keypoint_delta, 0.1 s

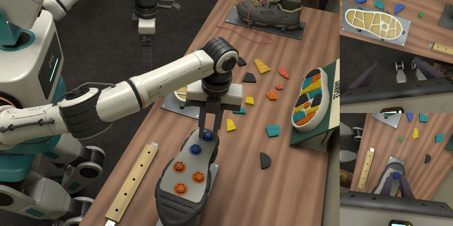R 117 701 576, 0 100 -1, 99 -1 -15, 24. L -56 712 903, 0 100 0, 1 0 -100, 128. Base. Camera 897, 2 74 68, 100 -2 0

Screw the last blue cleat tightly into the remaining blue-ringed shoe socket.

R500502500516500516487500488 L500500500 B500500500
